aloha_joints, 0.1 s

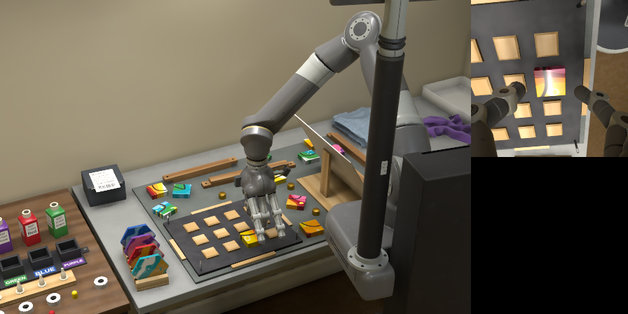R joints 7 50 49 118 -70 48 -117, 440 261 96, -3 1 -100, -100 -6 3, 67, tips 0 -45 176, 30 125 157, 0 45 179, -30 125 157. Torso joints 836. Base. Camera -1204 769 1363, 82 -22 -52, -27 -96 -1
[0.128, 0.865, 0.855, 2.062, -1.215, 0.841, -2.038, 0.44, 0.000, -0.045, 0.176, 0.030, 0.125, 0.157, 0.000, 0.045, 0.179, -0.030, 0.125, 0.157, 0.836, 0.000, 0.000, 0.000]

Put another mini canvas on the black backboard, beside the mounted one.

[0.173, 0.814, 0.851, 2.106, -1.170, 0.804, -1.771, 0.44, 0.000, -0.046, 0.176, 0.030, 0.124, 0.157, 0.000, 0.045, 0.179, -0.030, 0.124, 0.157, 0.837, 0.000, 0.000, 0.000]
